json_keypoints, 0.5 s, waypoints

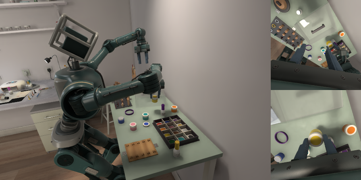R 485 5 122, 0 15 -99, 97 -23 -4, 41. L 473 196 321, -1 -20 -98, 56 -81 16, 57. Base. Camera 151 -868 596, 20 89 -41, 96 -26 -7
{"right": {"points": [485.1, -13.1, 240.2, 455.4, 11.9, 122.7, 514.3, -2.1, 120.4]}, "left": {"points": [474.0, 220.1, 438.3, 494.4, 164.6, 327.1, 451.4, 226.9, 314.6]}, "base": [0.0, 0.0, 0.000]}

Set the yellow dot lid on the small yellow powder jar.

{"right": {"points": [446.7, -21.0, 260.9, 418.6, 33.8, 154.2, 473.3, 44.0, 159.7]}, "left": {"points": [440.8, 250.5, 429.8, 476.7, 187.0, 327.0, 403.1, 206.6, 317.8]}, "base": [0.0, -0.2, 0.000]}
